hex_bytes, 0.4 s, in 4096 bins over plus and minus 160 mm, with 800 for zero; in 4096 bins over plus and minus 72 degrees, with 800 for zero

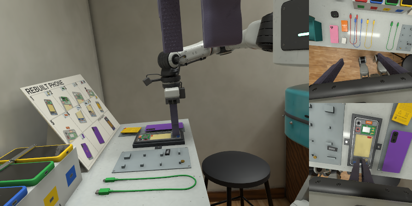R 47 280 780, 0 100 0, 7 0 100, 8. L 36 -13 227, 0 100 0, -16 0 99, 128. Camera 313, -2 21 98, 99 11 0

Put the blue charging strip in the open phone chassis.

7FE7FE808800800800E78800800800800800800000
